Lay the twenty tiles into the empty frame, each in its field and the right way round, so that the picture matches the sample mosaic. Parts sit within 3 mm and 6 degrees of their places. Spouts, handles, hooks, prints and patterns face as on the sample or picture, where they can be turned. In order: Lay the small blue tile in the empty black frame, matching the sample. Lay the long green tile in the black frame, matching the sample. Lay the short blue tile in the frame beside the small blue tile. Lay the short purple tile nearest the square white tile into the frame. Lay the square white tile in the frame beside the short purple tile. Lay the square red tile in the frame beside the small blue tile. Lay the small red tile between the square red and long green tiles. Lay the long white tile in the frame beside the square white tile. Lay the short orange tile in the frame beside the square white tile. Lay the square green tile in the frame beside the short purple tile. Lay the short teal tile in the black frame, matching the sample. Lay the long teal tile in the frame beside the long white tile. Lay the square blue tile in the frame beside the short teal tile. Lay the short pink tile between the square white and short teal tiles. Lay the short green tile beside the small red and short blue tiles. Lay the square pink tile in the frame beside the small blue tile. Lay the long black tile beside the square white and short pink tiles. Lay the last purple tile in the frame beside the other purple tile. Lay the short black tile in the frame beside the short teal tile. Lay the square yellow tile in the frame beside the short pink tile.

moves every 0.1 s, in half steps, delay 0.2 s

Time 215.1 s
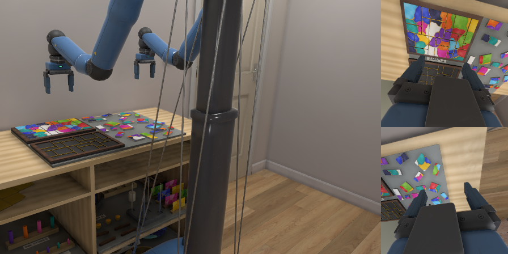C518 R442582701500600500573500568094e494548645 L357589615500600500573500568094e415551564

hold
R500504500 L500504500
R500516500e500516500 L500516500e500516500
R501530499e500534500 L500530500e500534500
R501544499e501544499 L500544500e500544500
R500552500e501544499 L500552500e501544499
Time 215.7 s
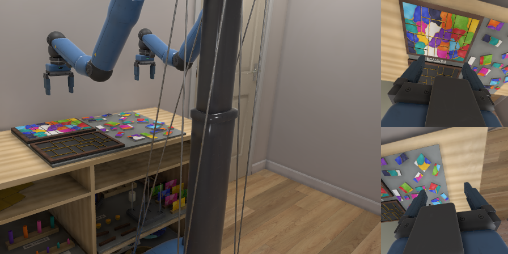C518 R443585701500600500573500568094e494549645 L357592615500600500573500568094e415553564

R500550500e501542499 L500550500e501542499
R500542500e500540500 L500540500e500540500
R500536500e500540500 L501536499e500540500
R500536500e500540500 L501538499e500540500
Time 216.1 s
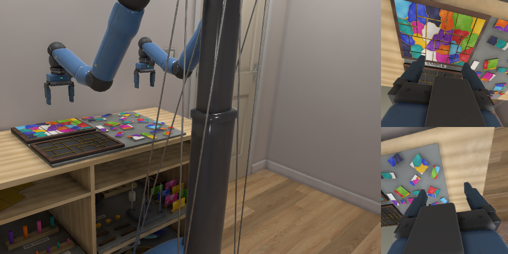C518 R442596701500600500573500568094e495558645 L357603615500600500573500568094e416562564

R500536500e500540500 L500538500e500540500
R500538500e500540500 L500538500e500540500
R500536500e500540500 L500534500e500540500
R500526500e497536503 L500524500e499538501
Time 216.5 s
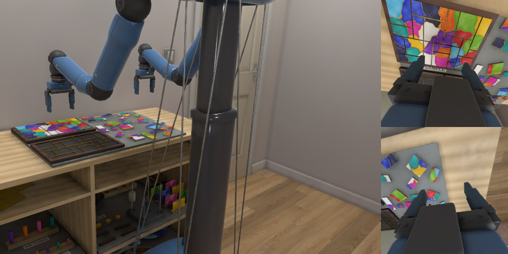C518 R443604701500600500573500568094e494567645 L357611615500600500573500568094e416571564

L500510500
hold
hold
hold
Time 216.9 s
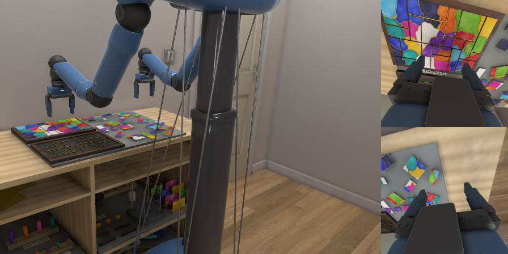C518 R442608701500600500573500568094e494574645 L357615615500600500573500568094e415578564

hold
R508502506500502500500 L511508503500500500460
R518502516500506500500 L525516506500502500460
R536500529500510500500 L546518511500504500460
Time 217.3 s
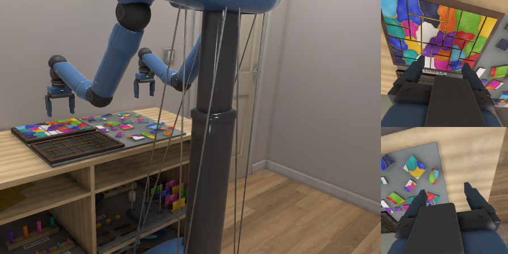C518 R443608701500600500573500568094e494574645 L357615615500600500573500568094e415578564

R553498543500514500500 L568516515500504500500
R571498554500520500500 L590516521500504500500
R584500558500522500500 L603516526500506500460
R592500558500524500500 L610518527500506500500
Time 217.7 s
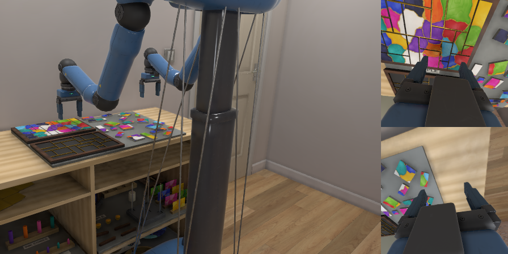C518 R451609709500600500579500561094e497574648 L369619618500600500575500566072e422581563

R595500556500524500500 L608518526500506500500
R597500551500524500500 L608518526501506499500
R597500546501524499500 L604518525501506499500
R598498541501524499500 L592518523499506499500
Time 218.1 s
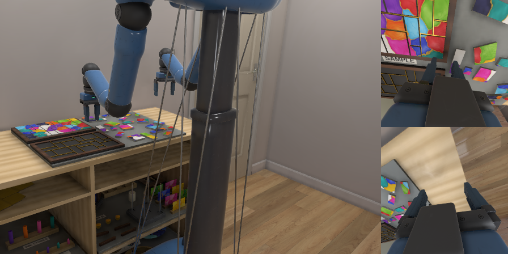C518 R472609722500600499589501546094e505574653 L393623624499600500578501563039e434586559

R601498536501524499500 L577516520
R603500532500524500500 L552516514501502499500
R604500527500524500500 L531518506501502499500
R606500523501524499500 L516516502
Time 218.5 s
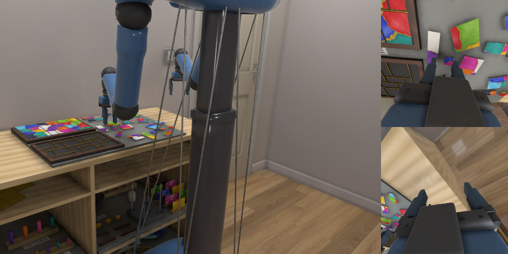C518 R494608730500600500596500528094e514574657 L412627628499600499580501560039e441588557

R606500518501524499500 L504512501
R606500512500524500500
R607498508500524500500
R609498503499524499500
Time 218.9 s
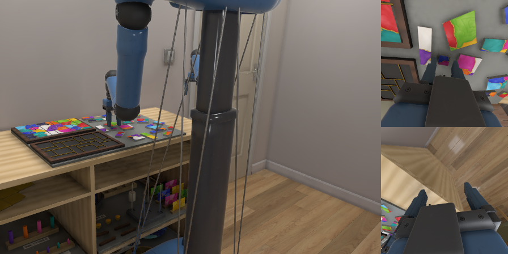C518 R517609735500600500599500510094e524574659 L415630629500600500580500559039e443588556

R608500499499522499500
R595500495501520499500
R577498493501516499500
R551498492500512500500
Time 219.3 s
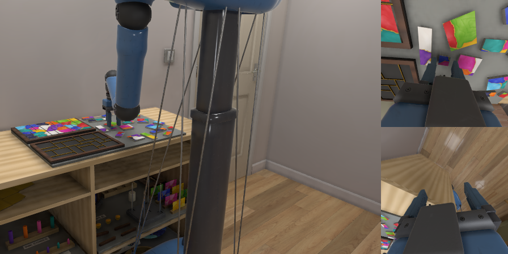C518 R541609735500600500600500493094e534574660 L415630629500600500580500559039e443588556

R530500496500508500500
R513500499
R504500499
hold
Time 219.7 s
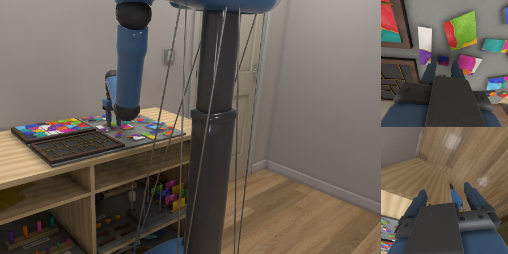C518 R551609734499600500599501485094e539574659 L415630629500600500580500559039e443588556

hold
L501508499500502500500
L500516500
L499518499
L499514499500500500484
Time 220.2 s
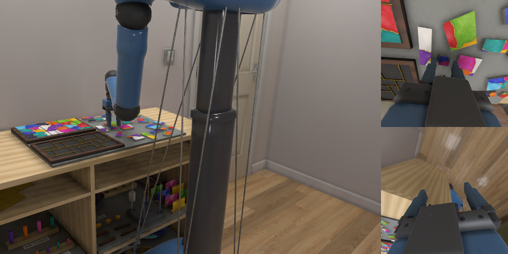C518 R551609734500600500599500485094e539574659 L415631629500600500581500559039e443588556

hold
hold
hold
L500500500
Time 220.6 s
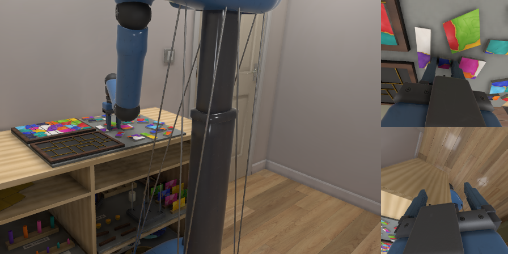C518 R551609734500600500599500485094e539574659 L414634629500600500581500559039e443588555

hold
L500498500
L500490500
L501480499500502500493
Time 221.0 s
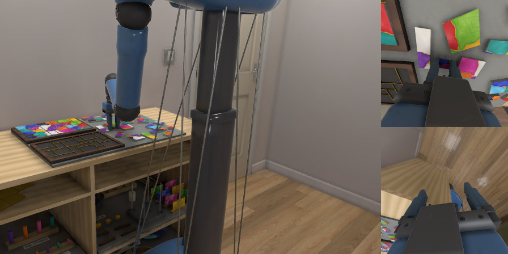C518 R551609734500600500599500485094e539574659 L414634629500600500581500559028e443588555

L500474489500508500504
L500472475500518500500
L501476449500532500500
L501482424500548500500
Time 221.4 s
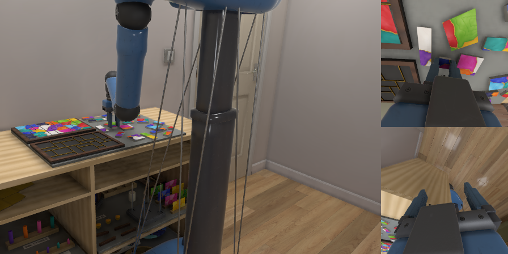C518 R551609734500600500599500485094e539574659 L414630628500600500582500557028e443588555

L502490401500564500500
L502494384500574500500
L502498378499578501500
L502500378499578501500
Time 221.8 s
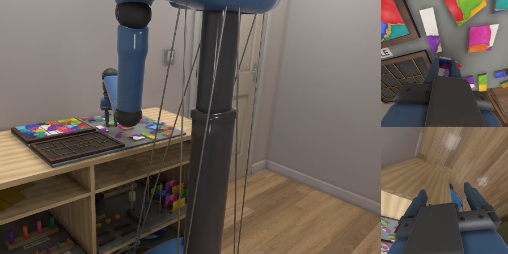C518 R551609734500600500599500485094e539574659 L415626613500600501597500525028e447591543

L502502378497578500500
L502502381499578501500
L502504395499570501500
L502506412499558501500
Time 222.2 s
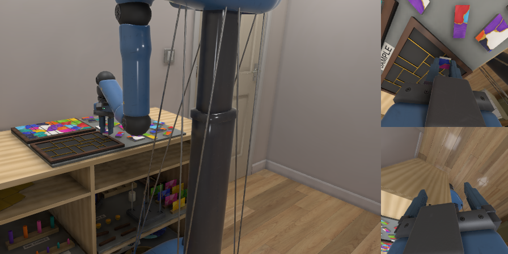C518 R551609734500600500599500485094e539574659 L415626586500600501594500467028e458591523

L501506441499540501500
L499508465499524501500
L499510484
L499510496500504500500
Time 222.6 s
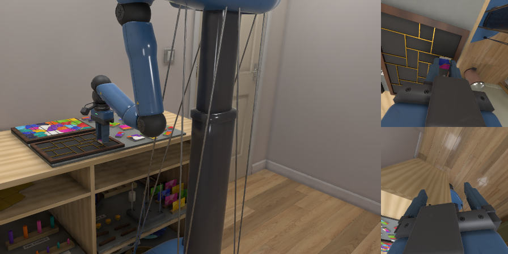C518 R551609734500600500599500485094e539574659 L416627567500600501571501430028e472587513

L499506499
hold
hold
L500506500
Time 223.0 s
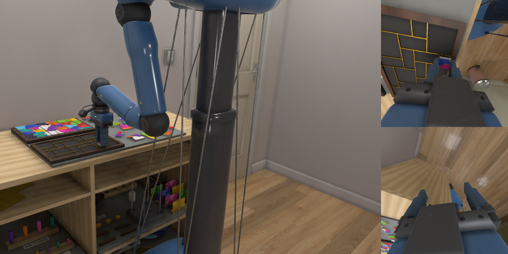C518 R551609734500600500599500485094e539574659 L416629565500600500567500426028e474587512

L500512500
L500514500
L499512499499498499511
L499508499
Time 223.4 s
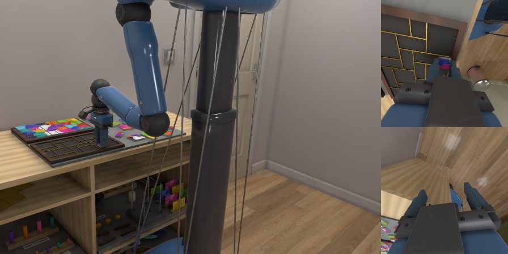C518 R551609734500600500599500485094e539574659 L416630565500600500568500426028e474587512

L500504500500500500500
hold
hold
hold
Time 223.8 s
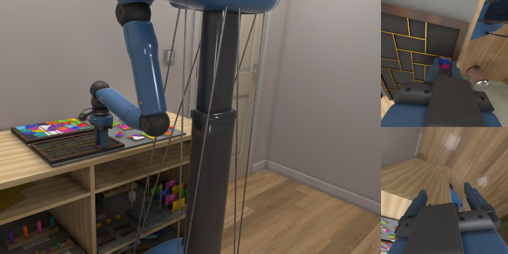C518 R551609734500600500599500485094e539574659 L415632565500600500568500427036e474587512

L500498500
L500492500
L501484501
L508480509500508500500
L518480519500518500497
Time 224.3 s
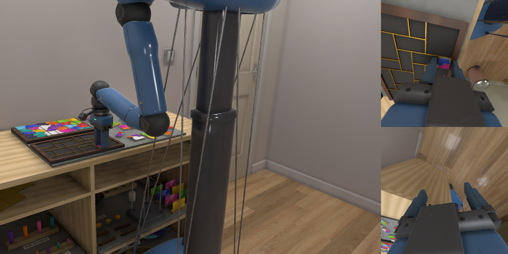C518 R551609734500600500599500485094e539574659 L415631565500600500568500427039e474587512

L533484535500534500500
L550486552500550500500
L567490569501566499500
L579496579501578499500
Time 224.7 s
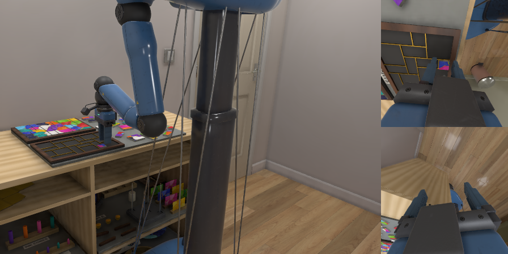C518 R551609734500600500599500485094e539574659 L420627569500600500557500418039e471587511

L583498584501582499500
L583500586500582497500
L583502586500582497500
L583504584501580499500
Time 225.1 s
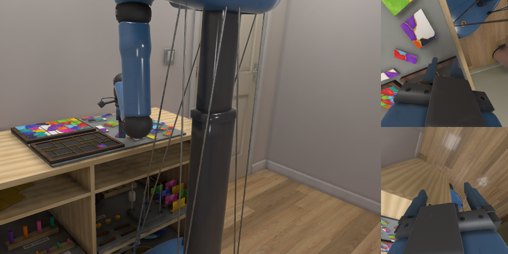C518 R551609734500600500599500485094e539574659 L436626586499600500505500400036e458589512

L574506574501572499500
L561508561501560499500
L542510543501542499500
L525512526501524499500
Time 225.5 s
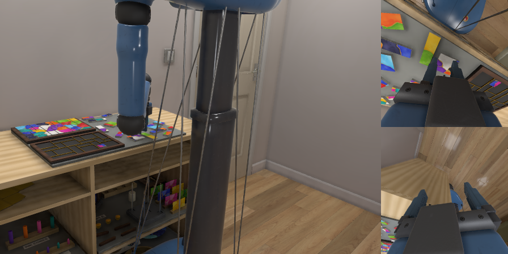C518 R551609734500600500599500485094e539574659 L453627603499600500449499414036e452592527

L511512512501512499500
L503510503
hold
hold
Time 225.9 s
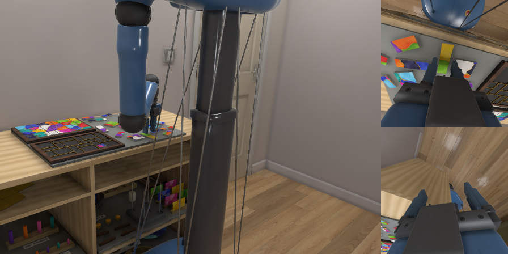C518 R551609734500600500599500485094e539574659 L460629610500600500431500427036e452592533

hold
L499510501
L497518500
L499518499
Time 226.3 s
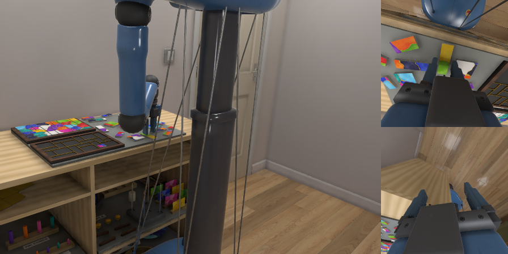C518 R551609734500600500599500485094e539574659 L459630610500600500431500427036e452592532

L500512500500498500487
L500506500
L500502500
hold
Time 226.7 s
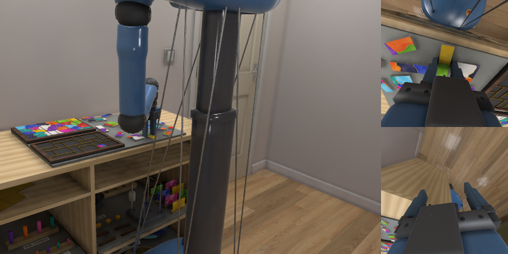C518 R551609734500600500599500485094e539574659 L459634610500600500432500427036e452592532

L500498500
L500490500500500500493
L500480500500500500504
L494474500500490500500
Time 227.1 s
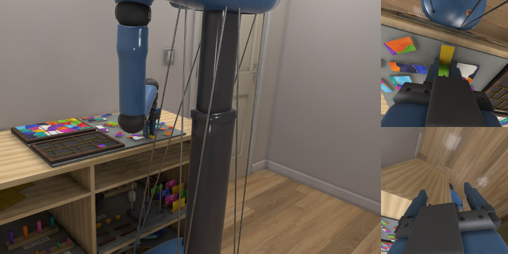C518 R551609734500600500599500485094e539574659 L459634610500600500432500427028e452592532

L486472497500478500500
L473476492500458500500
L462480492500436500500
L449486491497416500500
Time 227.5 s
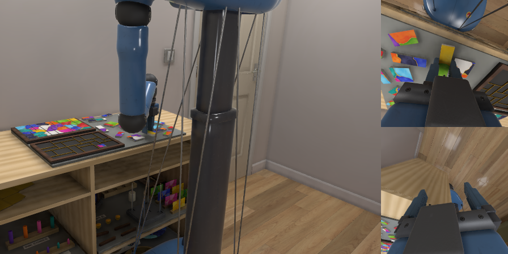C518 R551609734500600500599500485094e539574659 L457628609500600500441500419028e452592532

L441494488499404501500
L438498488500400500500
L438498488500398500500
L439498486499396501500
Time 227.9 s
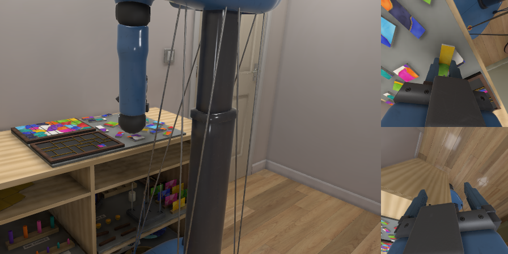C518 R551609734500600500599500485094e539574659 L445626607500600500503500400028e452592532

L439500486499396501500
L438500488500398503500
L438498488500398503500
L438498488500398500500
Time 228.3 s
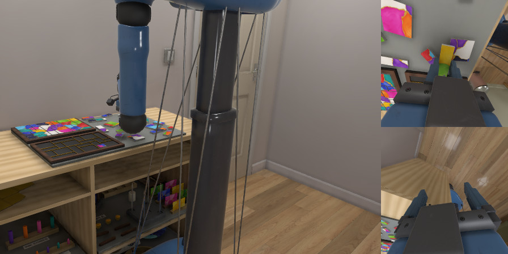C518 R551609734500600500599500485094e539574659 L432626604501600500573499431028e452592531

L438500488500396500500
L439500489499396501500
L441500488499400501500
L448502489500412500500
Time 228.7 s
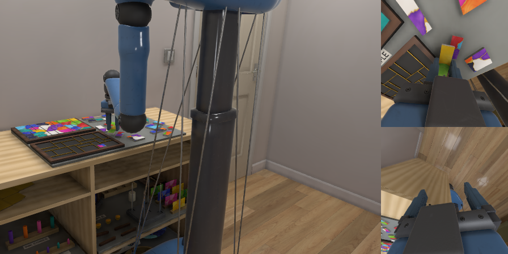C518 R551609734500600500599500485094e539574659 L418626602500600500600500503028e452592533

L456504492501426501500
L469504494500448500500
L482504495500470500500
L493506498499486501500
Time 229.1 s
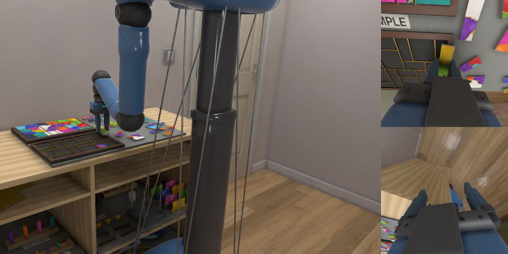C518 R551609734500600500599500485094e539574659 L407627599500600500579500561028e450592536

L499508499
L500504500
hold
hold
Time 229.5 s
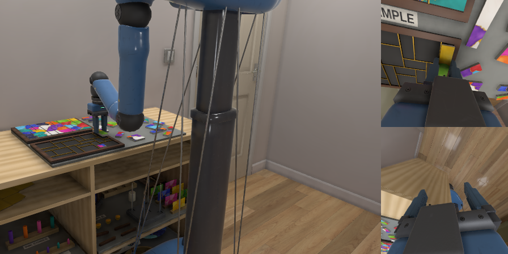C518 R551609734500600500599500485094e539574659 L406628599500600499573500568028e449592536

L500506500
L500514500
L500516500
L500512500503500500510
L500506500
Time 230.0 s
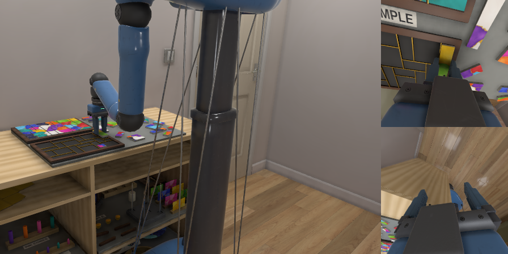C518 R551609734500600500599500485094e539574659 L406630599500600499573500568028e449592536

L500502500500500500500
hold
L500498500
L501492499
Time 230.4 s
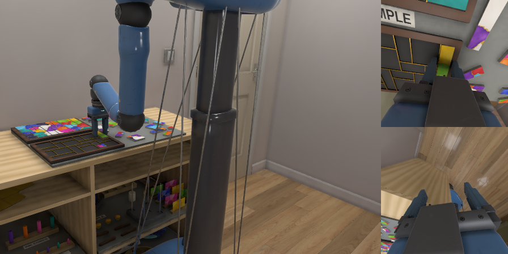C518 R551609734500600500599500485094e539574659 L406632599500600500573500568038e450592535

L503484500
L508480509500498500500
L518480519500496500500
L533484535500494500500
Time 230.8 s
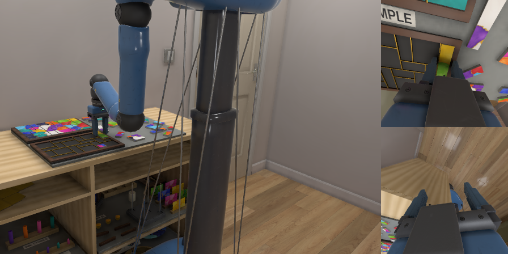C518 R551609734500600500599500485094e539574659 L406630599500600500573500568038e450592535

L550486552500490500500
L565490571500488500500
L576494582500486500500
L582498585501484499500
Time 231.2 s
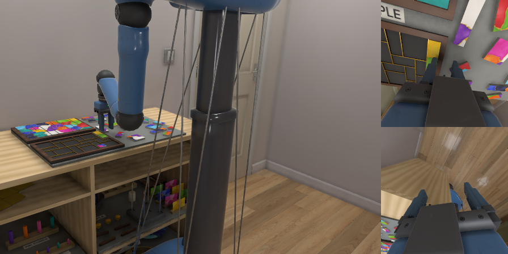C518 R551609734500600500599500485094e539574659 L413627607500600500570500572038e448591539

L582500585501484499500
L582500585501484499500
L583498586501484499500
L583498586501484499500
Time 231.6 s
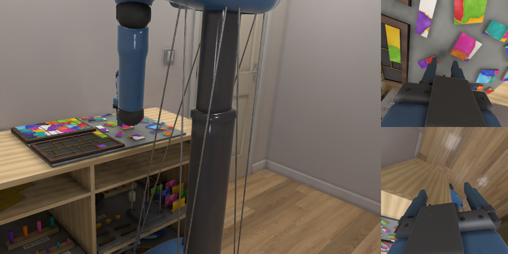C518 R551609734500600500599500485094e539574659 L430626625499600500561501579038e448590550

L582500588501484499500
L580502586500484500500
L579504585500484500500
L571506576501486499500
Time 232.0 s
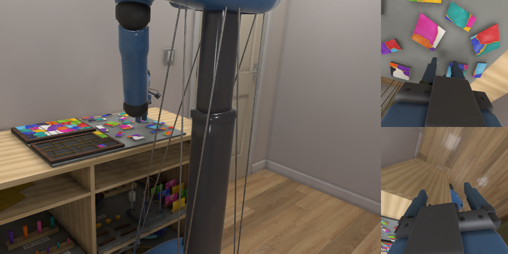C518 R551609734500600500599500485094e539574659 L448626644500600500551500586038e451585566

L557508562501490499500
L540510542501492499500
L524510524
L508510511501498499500
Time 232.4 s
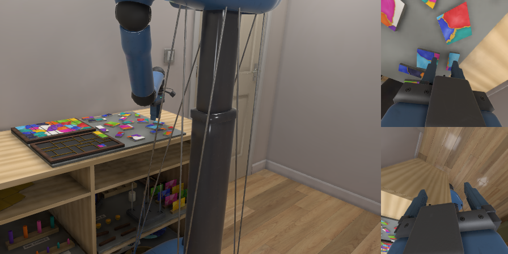C518 R551609734500600500599500485094e539574659 L464628660499600499542501591038e456577581

L501510504
hold
hold
hold
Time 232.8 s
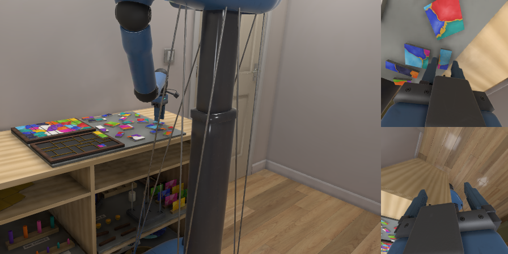C518 R551609734500600500599500485094e539574659 L467630664500600500540500592038e458575584

L499510499
L499518499
L499518499
L500512500500500500485
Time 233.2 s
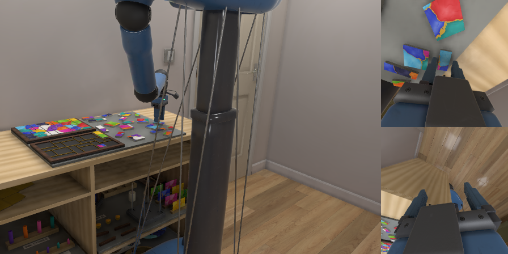C518 R551609734500600500599500485094e539574659 L467632664500600500540500592038e458575584

L500506500
hold
hold
hold
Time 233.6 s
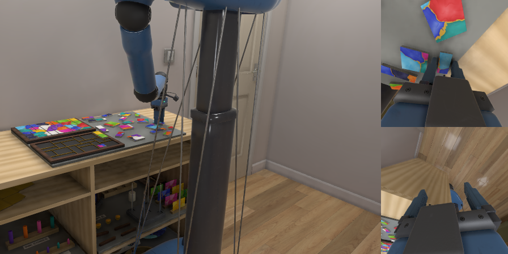C518 R551609734500600500599500485094e539574659 L467634664500600500540500592037e458575584

hold
hold
L501490499500500500493
L500478497500500500504
L493474490500502500500
